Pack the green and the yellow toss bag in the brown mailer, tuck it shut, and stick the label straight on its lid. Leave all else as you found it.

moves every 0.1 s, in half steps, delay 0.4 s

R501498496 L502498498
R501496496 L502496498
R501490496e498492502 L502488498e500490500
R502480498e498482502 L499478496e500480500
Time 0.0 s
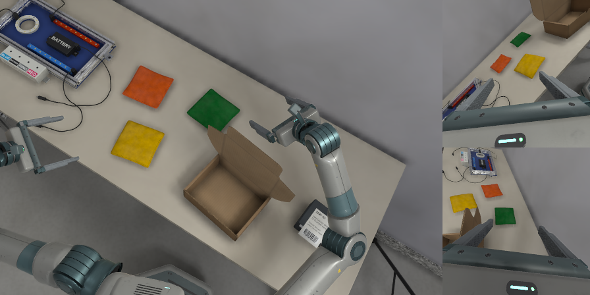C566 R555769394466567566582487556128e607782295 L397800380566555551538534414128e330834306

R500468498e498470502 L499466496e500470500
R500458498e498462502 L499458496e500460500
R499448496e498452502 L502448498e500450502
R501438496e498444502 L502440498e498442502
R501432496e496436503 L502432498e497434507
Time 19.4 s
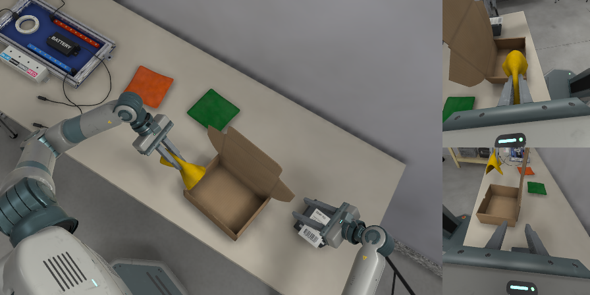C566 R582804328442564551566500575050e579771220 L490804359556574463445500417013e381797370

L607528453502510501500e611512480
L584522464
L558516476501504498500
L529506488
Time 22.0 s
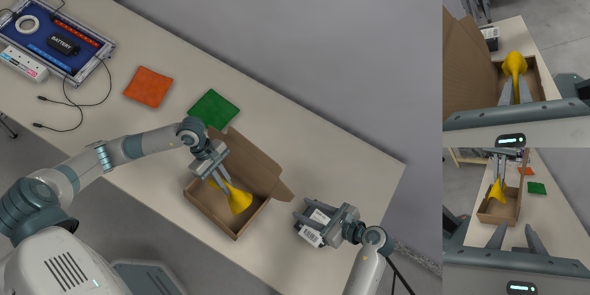C566 R582804327442564551566500575050e579771220 L528813343549576458435500424013e421804365

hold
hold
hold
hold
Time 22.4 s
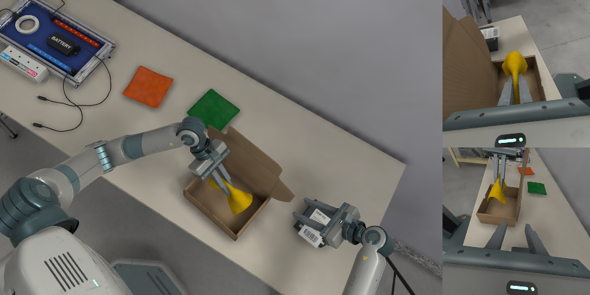C566 R582804327442564551566500575050e579771220 L528813343549576458435500424013e421804365

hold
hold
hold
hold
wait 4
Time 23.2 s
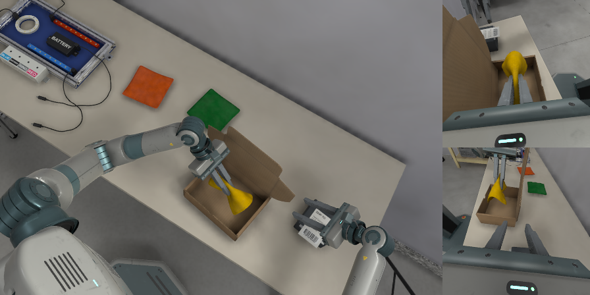C566 R582804327442564551566500575050e579771220 L528813343549576458435500424013e421804365

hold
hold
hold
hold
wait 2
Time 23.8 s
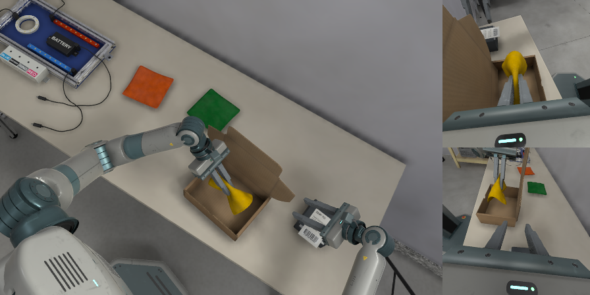C566 R582804327442564551566500575050e579771220 L528813343549576458435500424013e421804365

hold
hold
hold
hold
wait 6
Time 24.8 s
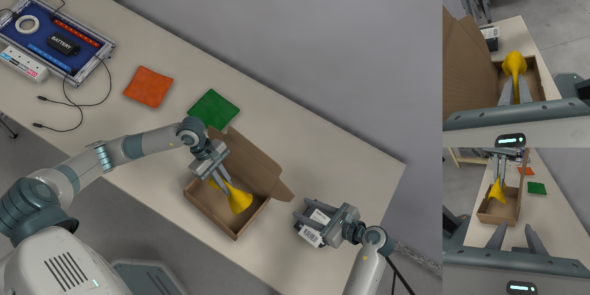C566 R582804327442564551566500575050e579771220 L528813343549576458435500424013e421804365

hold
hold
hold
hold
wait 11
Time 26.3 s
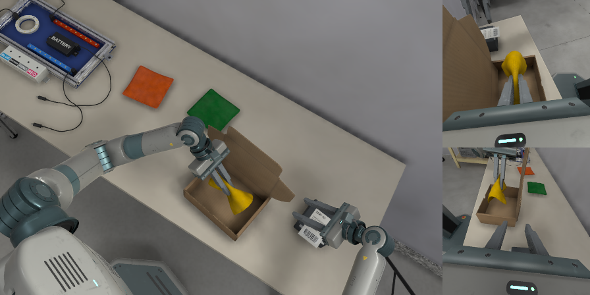C566 R582804327442564551566500575050e579771220 L528813343549576458435500424013e421804365

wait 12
L497508500500502500500
L497522500502502501500
L500548503505500504500
L502570504506500505500
L503588505506500508500e500516479
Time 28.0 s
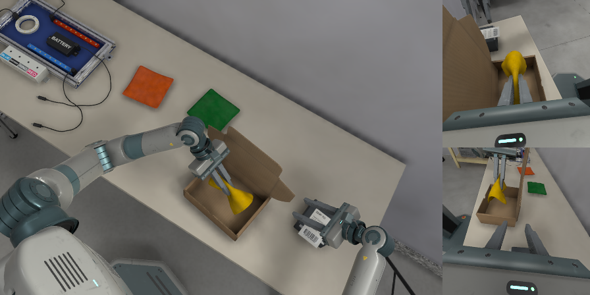C566 R582804327442564551566500575050e579771220 L528813343549576458435500424013e421804365

L503594505508500509500
L503590505509498508500
L502580507508498507500
L500564506506500505500
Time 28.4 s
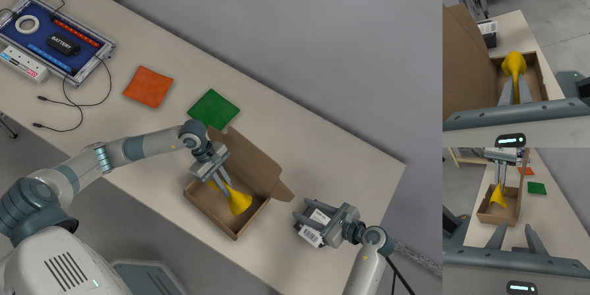C566 R582804327442564551566500575050e579771220 L528820343547578459434500425013e420805364

L499546504505500504500
L500530503
L500518500
L498508499502500501500
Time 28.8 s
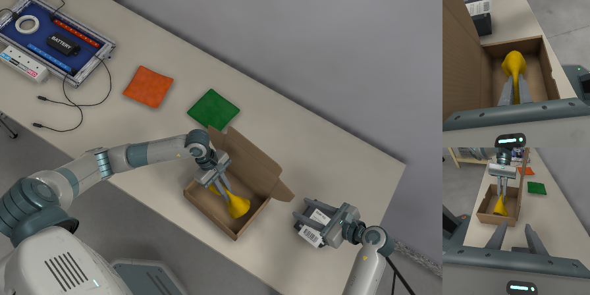C566 R582804327442564551566500575050e579771220 L529838344543582463434500425013e419808360

L497504500502500501540
L497502500502500501540
L498500499500500500540
L498498499500500500540
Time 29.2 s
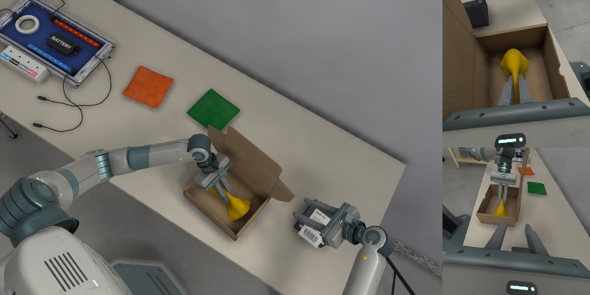C566 R582804327442564551566500575050e579771220 L530843345542583464434500425012e419808359

L498498499500500500524
hold
L497496500
L496484499498500499500
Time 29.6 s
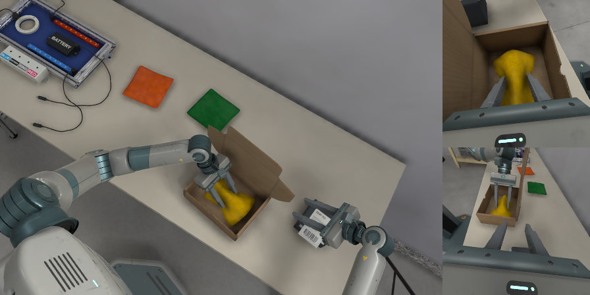C566 R582804327442564551566500575050e579771220 L530844345541584464434500425087e420808359

L497468497497500497500e504498501
L495440496495500493500e505496507
L492416493494500492500e502492513
L483404496492500491500e493488520
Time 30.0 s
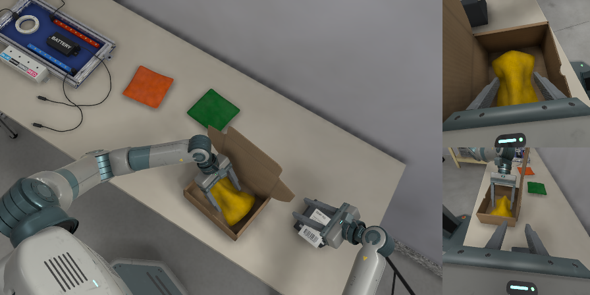C566 R582804327442564551566500575050e579771220 L530844345541584464434500425096e420808359

L469404499492498491532e482486521
L442420508494498492500e455490522
L417436516494496492500
L394456524494494495500
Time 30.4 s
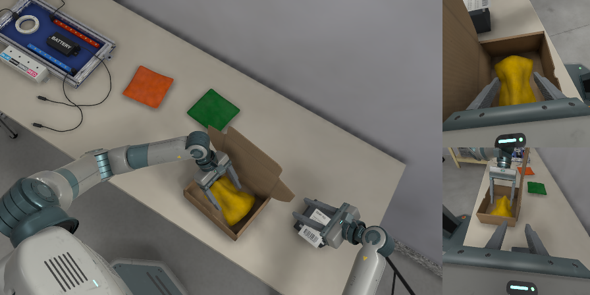C566 R582804327442564551566501575050e579771220 L529834344544581462434500424096e419807361

L379470530494492495500
L375478534495492496500
L378482540497492495500e368478502
L394484548497492495500e385474498
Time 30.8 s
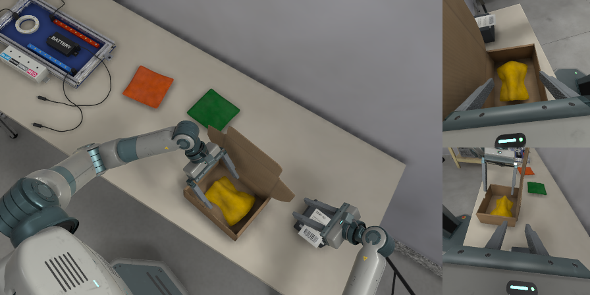C566 R582804327442564551566501575050e579771220 L519820346549578460436501423128e407805364

L412488558497492495500
L434492570497492497500
L454496580497492497500
L478500592497492497500
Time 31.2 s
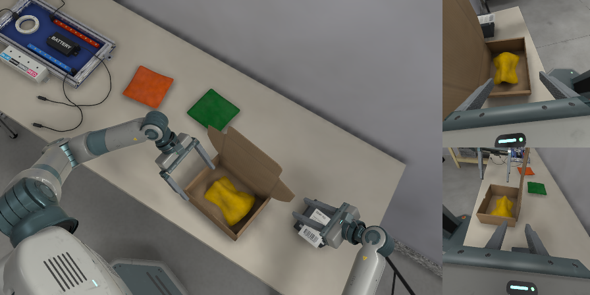C566 R582804328442564551566500575050e579771220 L498817352553575461440501420128e384802365

L497502604497492495500
L516506615498492496500e530490526
L531510623498492496500e553494530
L541510626498490496500
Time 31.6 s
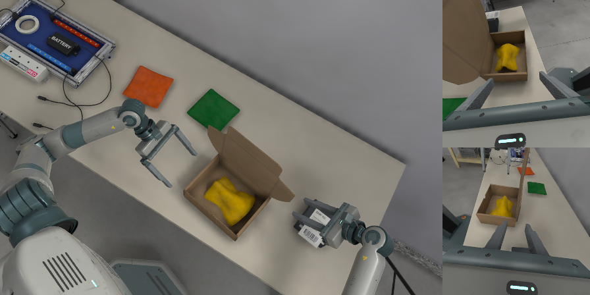C566 R582804328442564551566500575050e579771220 L487815365557573462444501417128e373797367

L546512630498490496500
L546512630498490496500
L547512631498490496500
L547512631498490496500e592476540
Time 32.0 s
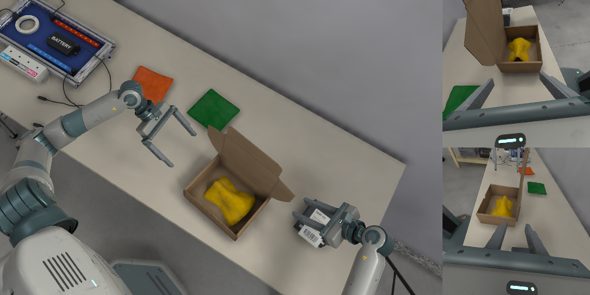C566 R582804328442564551566500575050e579771220 L489817382560571463447500415128e376795370

L549512630500490497500e598470540
L547512626501490496500e601464540
L543510618500490497500e599454541
L535508594500492497500e583456533
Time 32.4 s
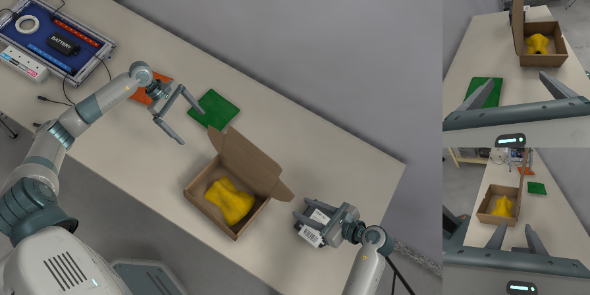C566 R582804328442564551566500575050e579771220 L497819405564568465452500412128e389792377

L524504564501494498500e564464524
L512502535
hold
hold
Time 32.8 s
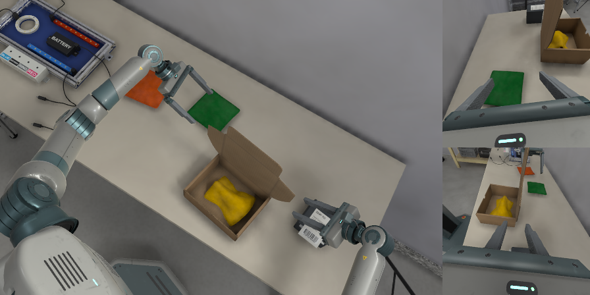C566 R582804328442564551566500575050e579771220 L505821427568566467456499410128e405786384

hold
hold
hold
hold
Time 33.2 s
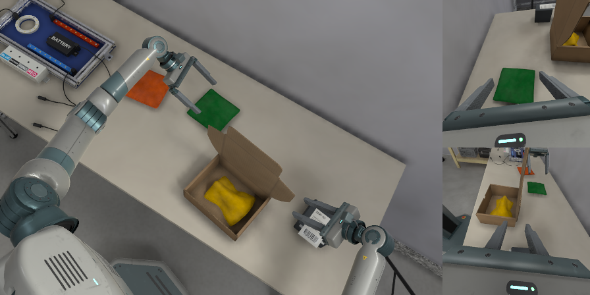C566 R582804328442564551566500575050e579771220 L508822436569565468459500409128e413782387

L500496497
L500494497
hold
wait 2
L503506497
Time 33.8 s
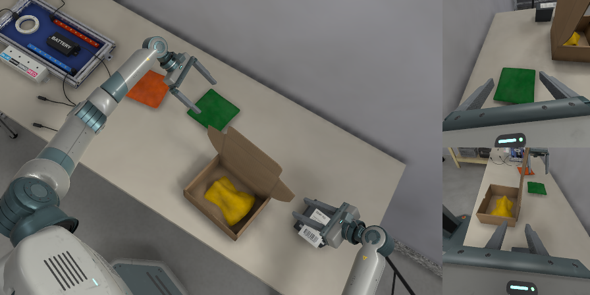C566 R582804328442564551566500575050e579771220 L509822436569566469459500409128e413782387

L507518495
L514540493
L522558493
L525572493
L528576492
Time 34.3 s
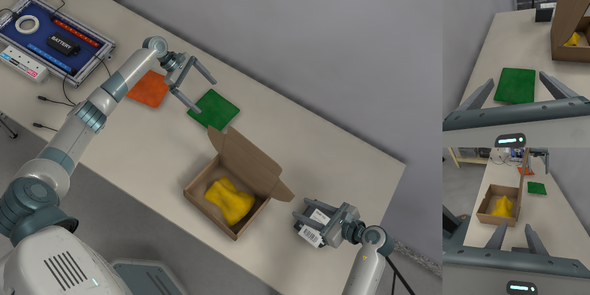C566 R582804328442564551566500575050e579771220 L509823436569566469459500409128e413782387

L522572493
L517562493
L507550495
L501540496
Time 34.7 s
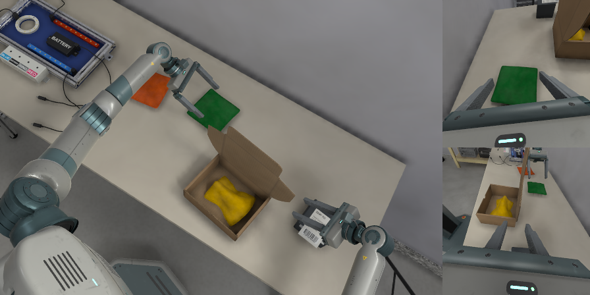C566 R582804328442564551566500575050e579771220 L513833435569565469459500409128e419783385

L500528497
L498520496
L498514496
hold
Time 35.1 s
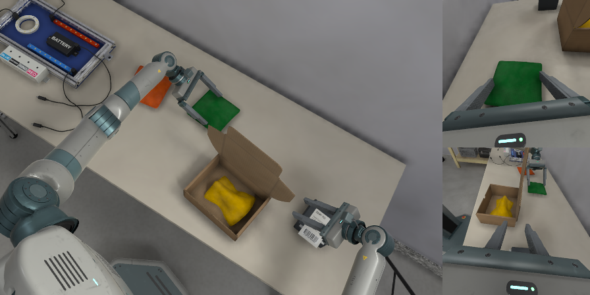C566 R582804328442564551566500575050e579771220 L516843435569565469459500409128e424783385

L498510496500500503490
L498510496500500503490
L498510496500498503490
L497508495499498502490
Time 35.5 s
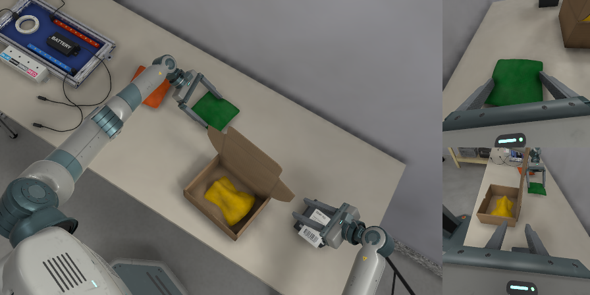C566 R582803327442564551566500575050e579771220 L516846435570565469459501409128e426783384

L497508495499500502490
L497508495497500503490
L497508495499500504490
L498508493500500503490
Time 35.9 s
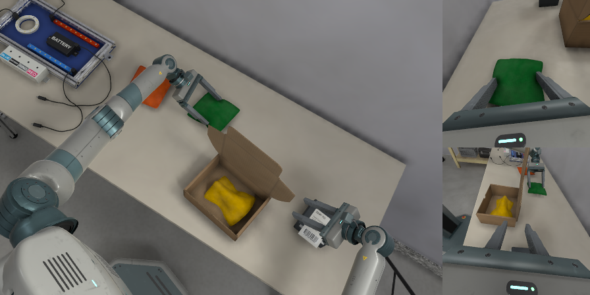C566 R582804327442564551566500575050e579771220 L516846435570565469459501409109e426783384

L495508493500500503490
L495508493499500502490
L497508495497500503490
L497508495499500502490
